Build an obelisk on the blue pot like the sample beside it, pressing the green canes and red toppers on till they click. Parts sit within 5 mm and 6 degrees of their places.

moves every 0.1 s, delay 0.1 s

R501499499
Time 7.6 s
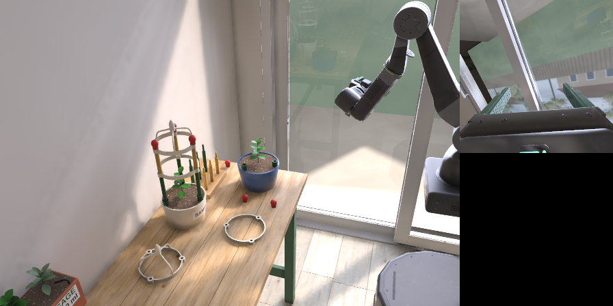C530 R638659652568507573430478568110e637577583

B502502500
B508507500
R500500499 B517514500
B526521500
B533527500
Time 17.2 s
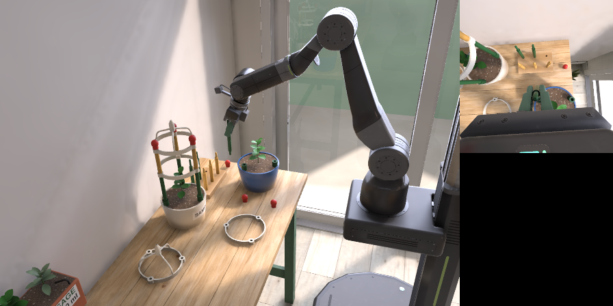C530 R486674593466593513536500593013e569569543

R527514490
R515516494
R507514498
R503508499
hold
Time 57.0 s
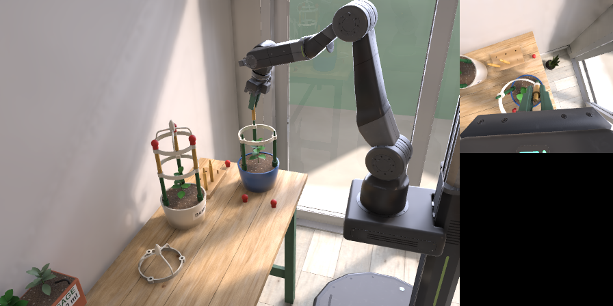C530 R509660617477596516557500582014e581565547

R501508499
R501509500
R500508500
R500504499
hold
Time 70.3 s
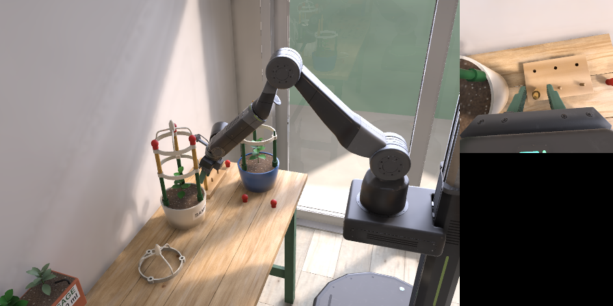C530 R457719587463591518544500590043e532596546

R501499500500500500460
hold
hold
R501497500
R501489500
R501480499
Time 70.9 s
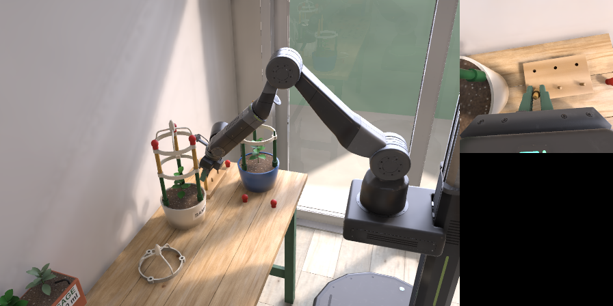C530 R457718587463591518544500590014e532596546

R505471493500498500500
R510465485500497500500
R516460480500496500500
R519458477500495500500
R521456478500495500500
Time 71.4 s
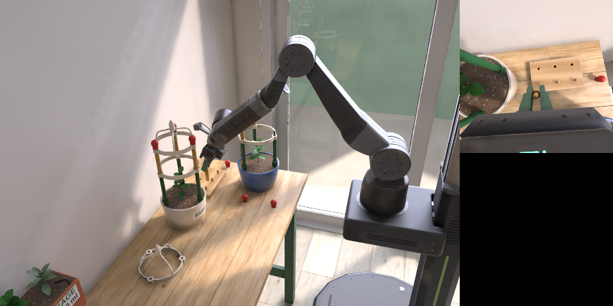C530 R461702581462591516540500592014e543585542

R524456480500495500500
R526456484500496500500
R528457488500497500500
R531457493500497499500
R534458498
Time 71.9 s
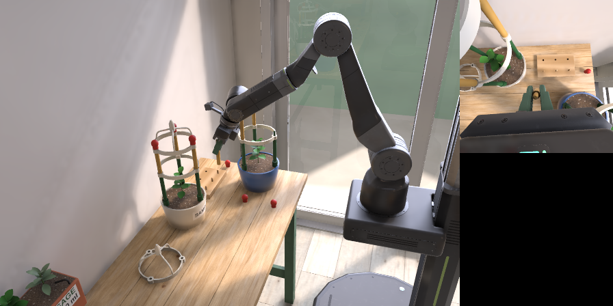C530 R474678572460591513532500595014e566569535

R536461504
R538464508
R539467512500502500500
R542471516500504500500
R544477520500505500500
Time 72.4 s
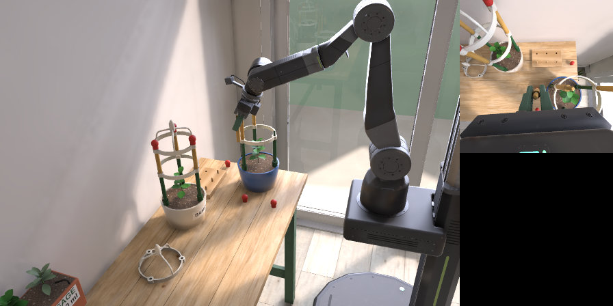C530 R494657575460591513532500595014e591561531

R545483522500507500500
R545492524500508499500
R544501525500508499500
R536510521501508500500
R526517516501507500500
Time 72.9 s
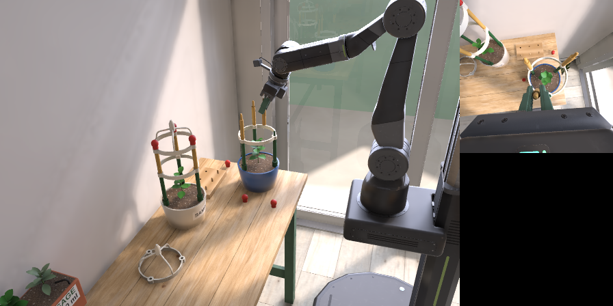C530 R519650588462591517543501590014e609559528

R514518509
R505515504500501499500
R502509501
hold
hold
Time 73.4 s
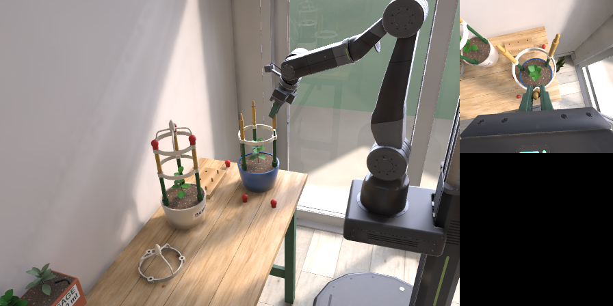C530 R526658593464591520549500587014e608559528

hold
hold
hold
R499500500
hold
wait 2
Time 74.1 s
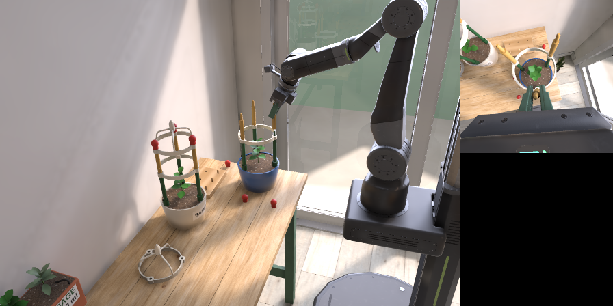C530 R526658593464591520549500587014e608559528

R500502500
R501505500
R501508500
R500508500
R500509500
R501509499
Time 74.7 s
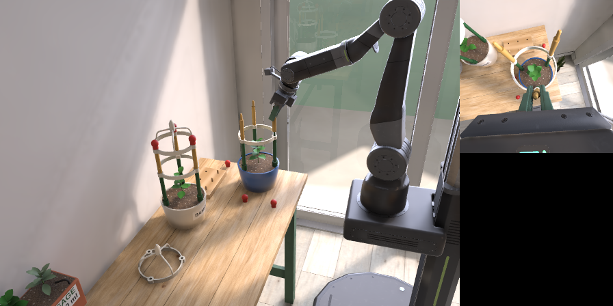C530 R526661593464591520549500587014e606559529

R500509500
R500508500
R500505500
hold
hold
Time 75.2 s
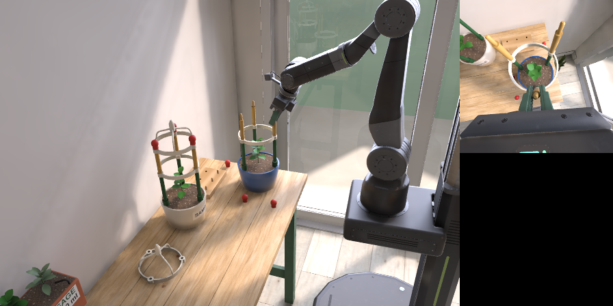C530 R526665593464591520549500587014e604559530

hold
R500500499500500500529
hold
hold
R500500500
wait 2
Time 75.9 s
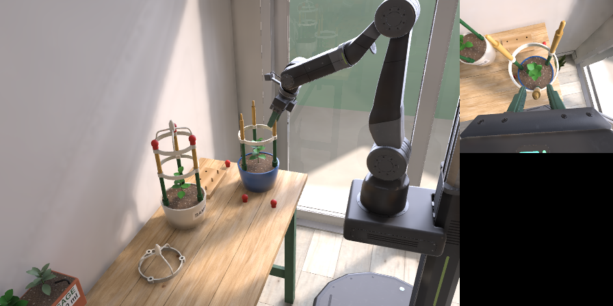C530 R526665593464591520549500587043e604559530

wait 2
R500488500
R500475500
R499463499
R497456498
R493459497500499500500
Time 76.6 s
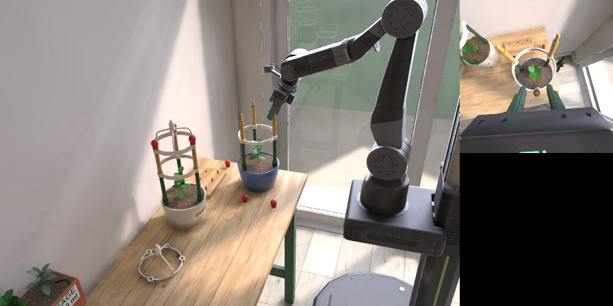C530 R526656593464591520549500587043e609559528

R488468495500498500500
R481483490500496500500
R476498484500494500500
R470510477500492500500
R466518471499490500500
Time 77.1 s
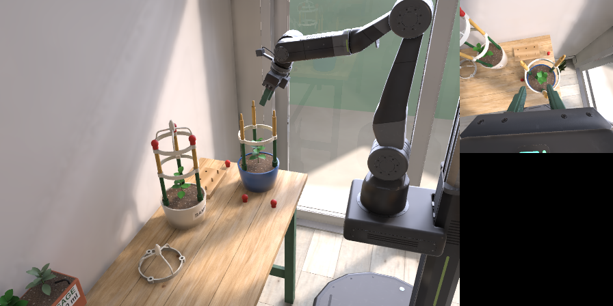C530 R518642588463591518544500590043e611559527

R466522467499489499500
R467523466500490499500
R467522464500490500500
R467521463499490500500
R468520463499491500500
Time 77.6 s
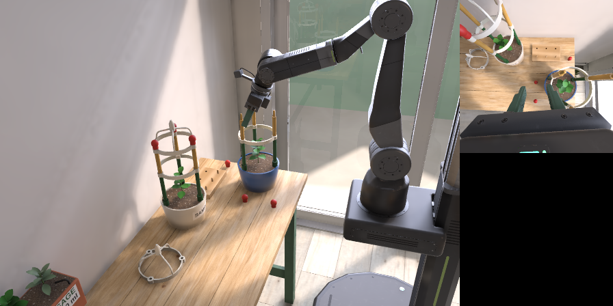C530 R499654570462592511526499597043e598560529

R469521463500491500500
R469520463500491500500
R468519463499492500500
R468520463499492500500
R468520463499493500500
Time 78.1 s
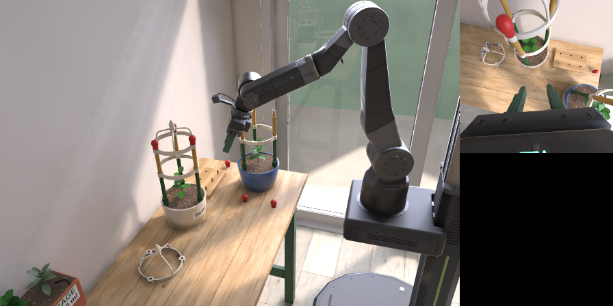C530 R481665548462592504509500600043e581563527

R469519463500493500500
R468519464500493500500
R468520465500494500500
R468520465499495500500
R468519465499495500500
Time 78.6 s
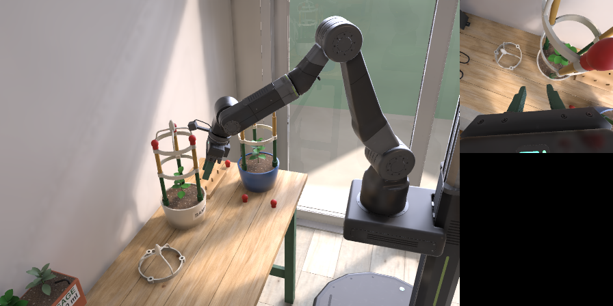C530 R464677528462593499496499600043e562571521

R467520467500495500500
R466521468500496500500
R466521469500496500500
R466521470500496500500
R465523472499497500500
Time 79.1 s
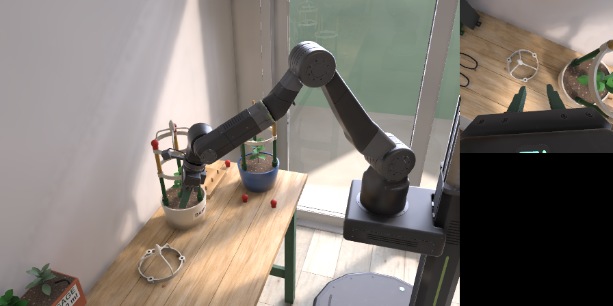C530 R445689508464593496487500599043e544584511

R466525474499498500500
R468527477500498501500
R474526483500498501500
R482525489
R490520494
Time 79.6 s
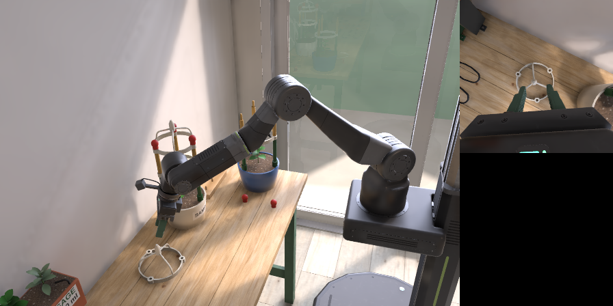C530 R426704494465593494483500599043e528602503

R496515497
R500507500
R501501501
hold
hold
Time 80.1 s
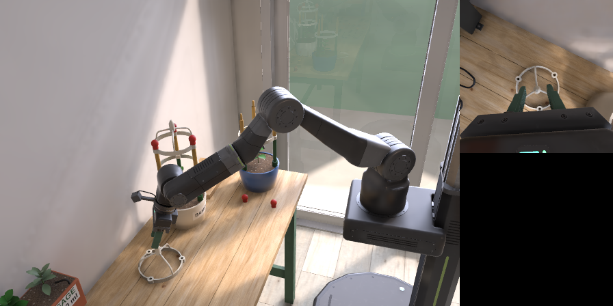C530 R423711492464593494483500598043e524608502

hold
hold
R502498501
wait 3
R501507501
R501516501
R501519500
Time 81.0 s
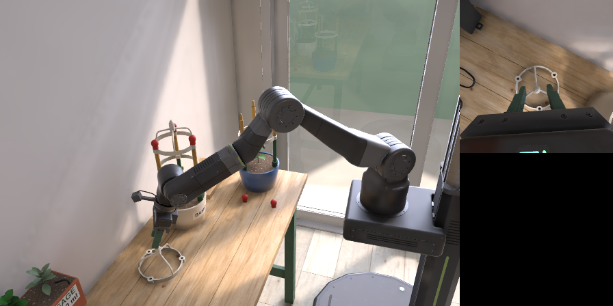C530 R424712492464593494483500598043e524609502

R501516500
R502513500
R502509500
R501504500
hold
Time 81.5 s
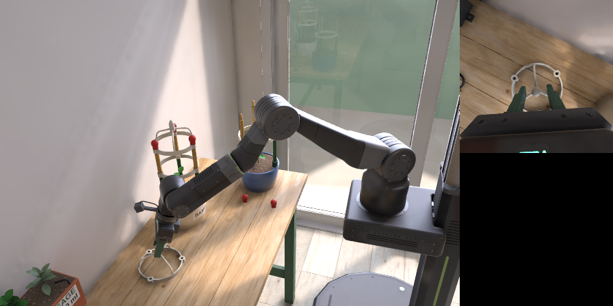C530 R424721492464593494483500598043e521613501

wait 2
R501498501500500500460
R501498501500500500460
R501499501500500500460
hold
R502499500500500500468
